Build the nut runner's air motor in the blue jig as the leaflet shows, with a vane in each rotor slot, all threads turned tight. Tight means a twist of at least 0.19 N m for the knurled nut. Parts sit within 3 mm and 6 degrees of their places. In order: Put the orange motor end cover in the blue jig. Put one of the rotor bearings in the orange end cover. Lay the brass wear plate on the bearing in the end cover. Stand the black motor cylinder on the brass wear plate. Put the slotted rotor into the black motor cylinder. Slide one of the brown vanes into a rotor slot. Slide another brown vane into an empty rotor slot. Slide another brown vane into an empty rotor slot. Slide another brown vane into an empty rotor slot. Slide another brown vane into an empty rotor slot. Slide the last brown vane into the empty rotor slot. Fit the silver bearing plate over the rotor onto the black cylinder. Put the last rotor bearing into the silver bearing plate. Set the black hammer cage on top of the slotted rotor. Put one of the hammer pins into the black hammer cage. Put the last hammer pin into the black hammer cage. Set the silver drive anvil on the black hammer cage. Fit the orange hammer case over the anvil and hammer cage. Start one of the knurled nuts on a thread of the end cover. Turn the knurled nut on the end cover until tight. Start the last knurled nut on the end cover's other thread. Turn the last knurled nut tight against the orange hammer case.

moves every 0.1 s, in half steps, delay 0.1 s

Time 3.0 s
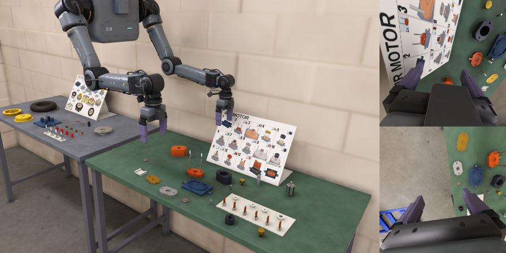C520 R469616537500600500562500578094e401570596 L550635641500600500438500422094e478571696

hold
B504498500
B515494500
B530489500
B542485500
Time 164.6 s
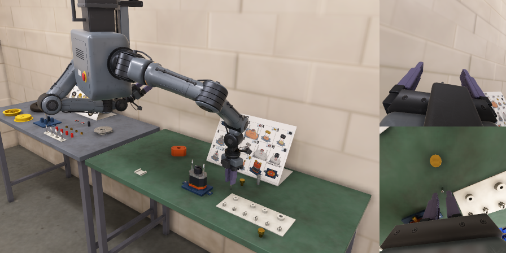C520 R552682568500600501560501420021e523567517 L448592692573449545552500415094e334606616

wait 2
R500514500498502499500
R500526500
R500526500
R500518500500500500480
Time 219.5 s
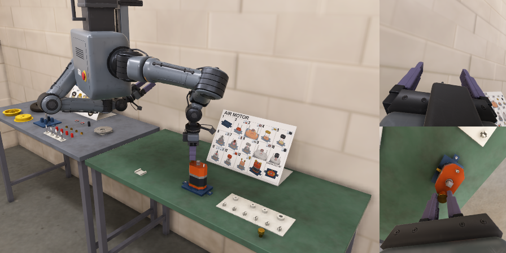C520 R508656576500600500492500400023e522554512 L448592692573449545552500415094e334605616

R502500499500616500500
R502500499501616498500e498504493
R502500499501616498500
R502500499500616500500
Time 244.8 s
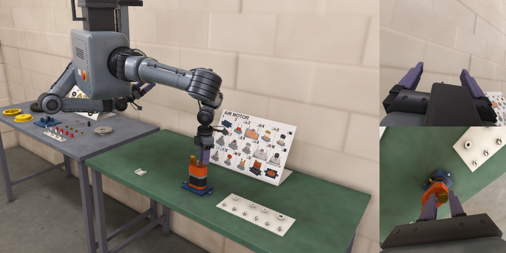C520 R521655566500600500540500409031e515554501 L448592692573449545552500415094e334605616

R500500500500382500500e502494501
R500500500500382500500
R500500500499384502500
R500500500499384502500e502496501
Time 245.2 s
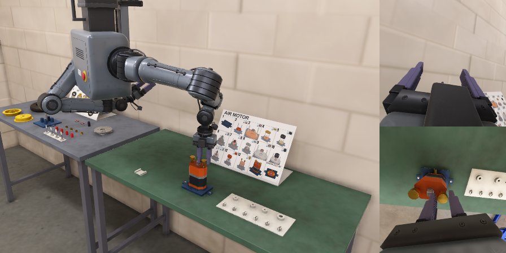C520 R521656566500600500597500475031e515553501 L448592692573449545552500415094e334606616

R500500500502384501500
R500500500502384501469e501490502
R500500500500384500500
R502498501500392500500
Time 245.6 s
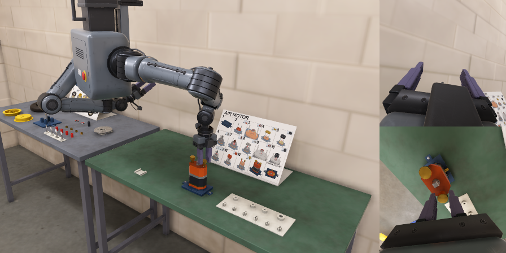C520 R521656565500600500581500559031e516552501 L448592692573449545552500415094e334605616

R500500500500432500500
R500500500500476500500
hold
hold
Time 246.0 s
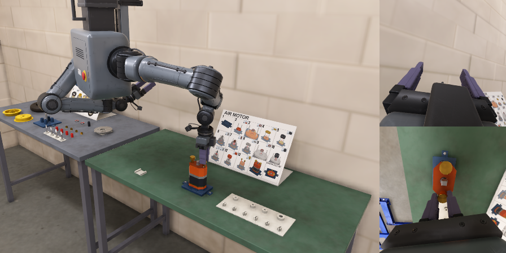C520 R521656566500600500540500592023e516551501 L448592692573449545552500415094e334605616

hold
hold
R500500500500550500500
R500500500500600500500
R500500500500616500500
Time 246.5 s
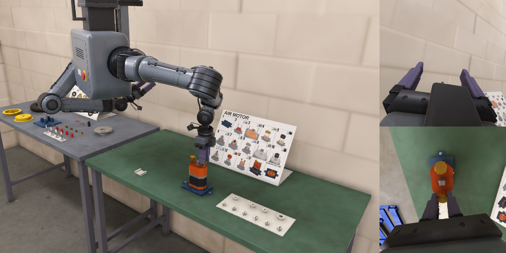C520 R521656566500600500562500578023e516552501 L448592692573449545552500415094e334605616

R500500500500616500500e501498502
R500500500500616500500
R500500500500616500500
R500500500500616500500
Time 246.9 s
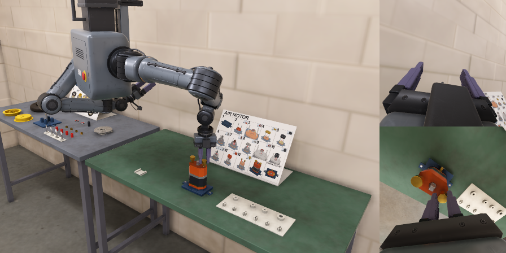C520 R521656566500600500600500501023e516552501 L448592692573449545552500415094e334605616

R502500501500616500500
R502500501500618500500
R502500501498618499500e502502501
R502500501498616499500
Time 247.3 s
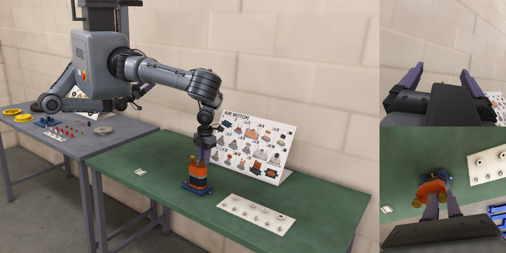C520 R521656566500600500571500430023e515554500 L448592692573449545552500415094e334605616

R502500501500616500500
R502500499501618498500e498500499
R502500499499618498500
R502500499498616499500
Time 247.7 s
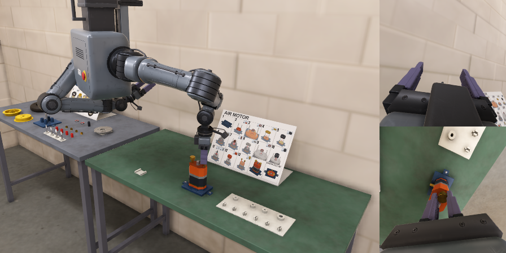C520 R521656566500600500479500402023e515554500 L448592692573449545552500415094e334605616

R502500499500616500500
R502500499498616499500e502500501
R502500499498616499500
R501500498500618500500
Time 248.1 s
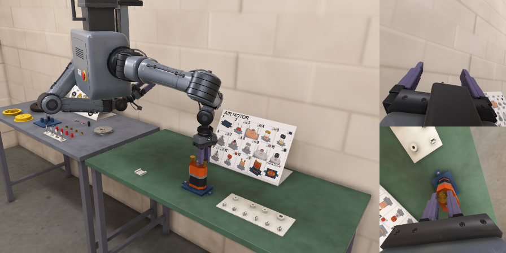C520 R521656566500600500411500455023e515555500 L448592692573449545552500415094e334605616

R501500498500618500500
R501500498498616499500e503498503
R501500498498616499500
R501500498500616500500
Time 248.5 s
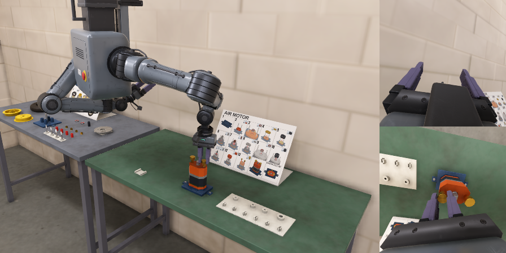C520 R521656566500600500409500541023e515555500 L448592692573449545552500415094e334605616

R501500498500616500510
R501500498500618500508
R501500498500610500500
R500500500500566500500e501498502
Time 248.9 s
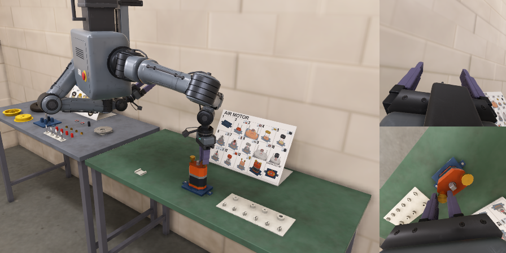C520 R521656566500600500475500597031e514556499 L448592692573449545552500415094e334605616

R499500502500522500500
hold
hold
hold
hold
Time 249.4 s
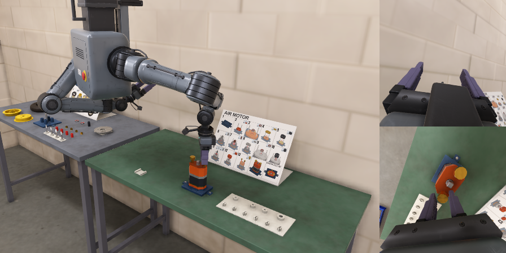C520 R521656566500600500494500600031e514556500 L448592692573449545552500415094e334605616

R500500500500450500500
R500500500500402500500
R500500500500386500500
R500500500500384500500e503494503
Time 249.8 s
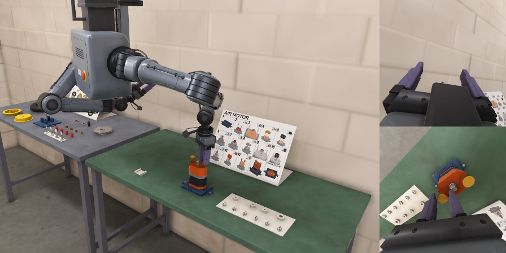C520 R521656566500600500449500586031e514556500 L448592692573449545552500415094e334605616

R500500500500382500500
R502500501500382500500
R500500500500384500500
R500500500500384500500e503494505
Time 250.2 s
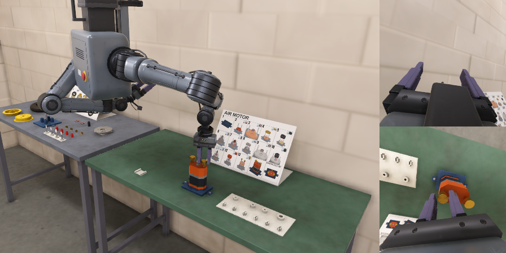C520 R521656566500600500401500513031e515556500 L448592692573449545552500415094e334606616

R500500500500384500500
R502500501500384500500
R500500500500384500500
R500500500500384500500
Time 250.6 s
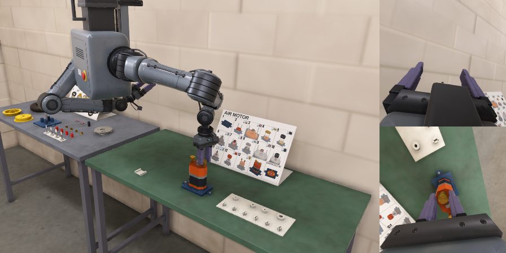C520 R521656566500600500427500431031e515555500 L448592692573449545552500415094e334605616

R498500499500384500500e502492501
R500500500500384500500
R502500501500384500500
R500500500499384502500
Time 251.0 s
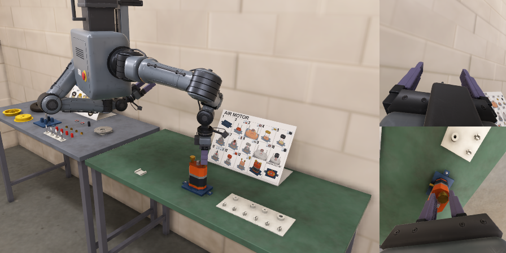C520 R521656566500600500508500400031e515554501 L448592692573449545552500415094e334605616

R500500500499382502500
R500500500500382500500e502494501
R500500500502384501500
R500500500502384501500
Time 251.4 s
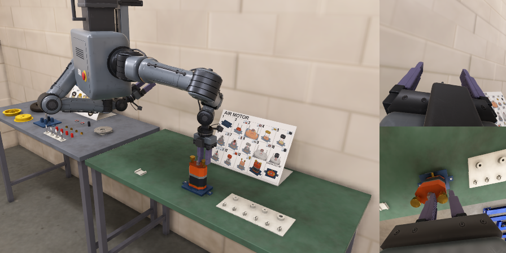C520 R521656566500600499576500435031e515554501 L448592692573449545552500415094e334605616

R500500500500384500500e503492503
R500500500500384500500
R500498500500384500500
R499500498500384500469
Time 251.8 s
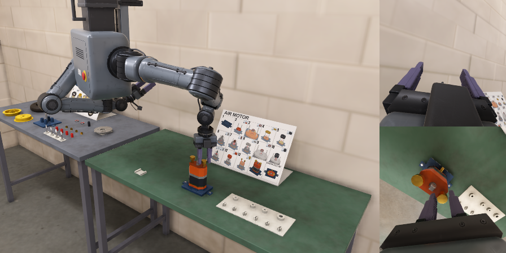C520 R521656566500600500596500529031e516552501 L448592692573449545552500415094e334605616

R500500500500382500500
R502500501500392500500e503492503
R502500501500434500500
R500500500499476502500
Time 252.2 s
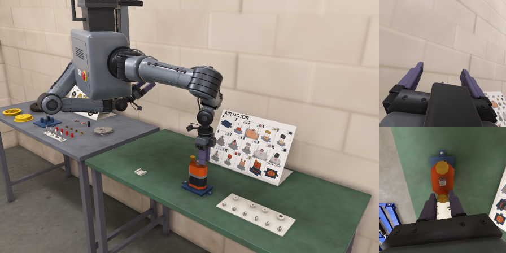C520 R521656566500600500544500590027e516552501 L448592692573449545552500415094e334605616

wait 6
R498500501
hold
hold
R498500501500550500500
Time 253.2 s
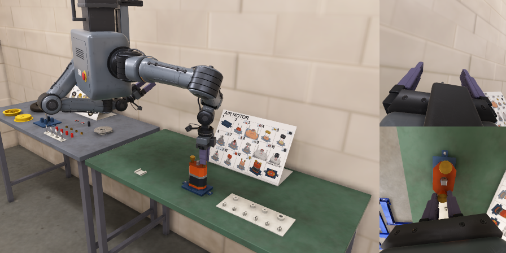C520 R521656566500600500540500592023e516551502 L448592692573449545552500415094e334605616

R498502501500600500500
R498502501500616500500
R498502501500616500500
R498502501500618500500e501500502
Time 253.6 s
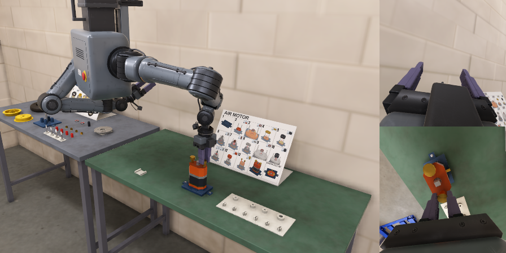C520 R521656565500600500578500563023e516552501 L448592692573449545552500415094e334605616

R499502502500618500500
R499502502500618500500
R499502502500618500500
R499502502500618500500
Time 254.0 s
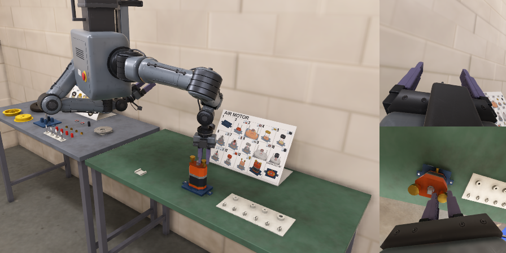C520 R521656565500600500595500468023e515553501 L448592692573449545552500415094e334606616

R501502502500618500500e501500502
R501502502500618500500
R502502501498616499500
R502502501498616499500
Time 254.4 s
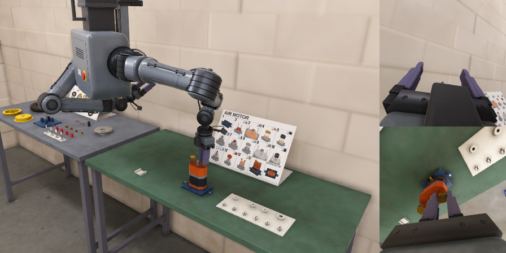C520 R521656566500600500534500406023e515554500 L448592692573449545552500415094e334605616

R502502501498618499500
R502502499498618499500e502500501
R502502499498618499500
R502502499498618499500
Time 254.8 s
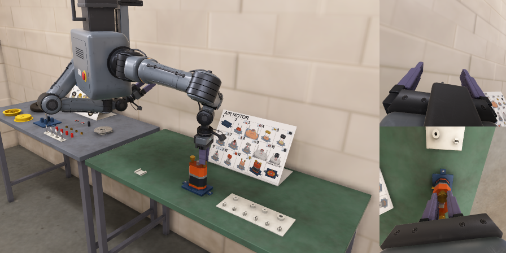C520 R521656566500600500448500415023e515555500 L448592692573449545552500415094e334605616

R501502498498618499500
R501502498498618499500e503498503
R501502498500616500500
R501502498500616500500
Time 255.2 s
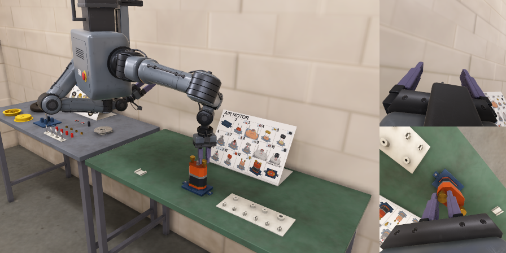C520 R521656566500600500401500488023e515555500 L448592692573449545552500415094e334605616

R499502498500616500500
R499502498500618500500
R499502498500618500510
R499502498500616500508e501500504
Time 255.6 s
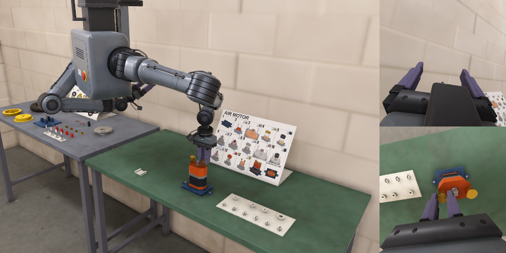C520 R521656566500600500428500570023e514556500 L448592692573449545552500415094e334605616

R498502499500608500500
R496502499500566500500
R498500499500522500500
R502498501500504500500
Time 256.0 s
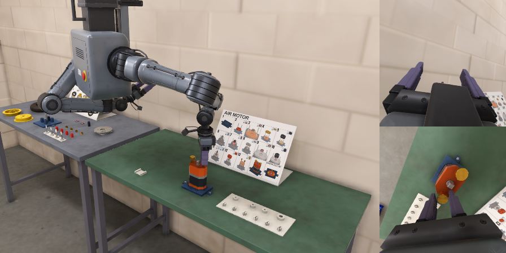C520 R521656566500600500490500600031e514556500 L448592692573449545552500415094e334605616

hold
R500500500
hold
hold
R500500500500450500500
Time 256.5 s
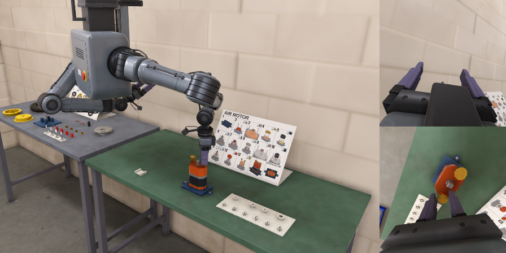C520 R521656566500600500495500600031e514556500 L448592692573449545552500415094e334605616

R500500500500400500500
R500500500500384500500e502494501
R500500500500384500500
R500500500500384500500
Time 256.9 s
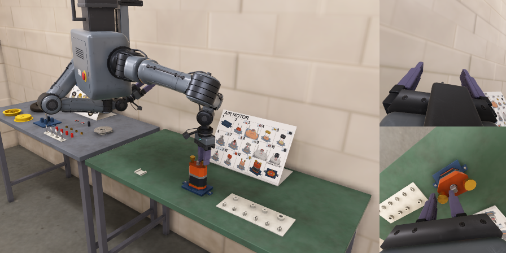C520 R521656566500600500439500580031e514556500 L448592692573449545552500415094e334605616

R500500500500384500500
R500500500500384500500e503496505
R500500500500384500500
R500500500500384500500
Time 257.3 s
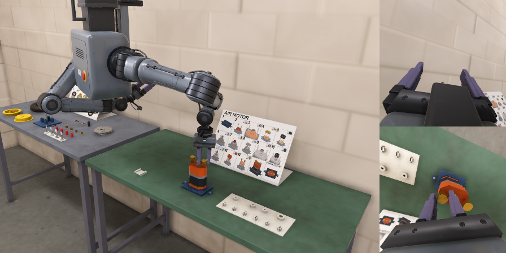C520 R521656566500600500400500503031e514555500 L448592692573449545552500415094e334605616

R500500500500384500500
R500500500500382500500e505490505
R500500500500384500500
R502500501500384500500
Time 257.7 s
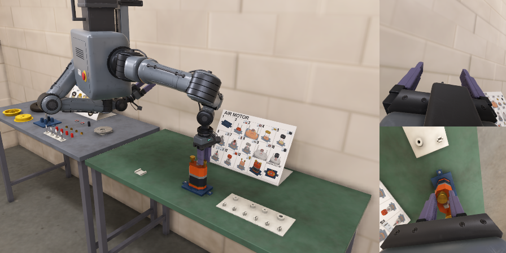C520 R521656566500600500435500424031e515554500 L448592692573449545552500415094e334605616

R500500500500384500500
R500500500500384500500
R498500499500382500500
R500500500500382500500e503492503
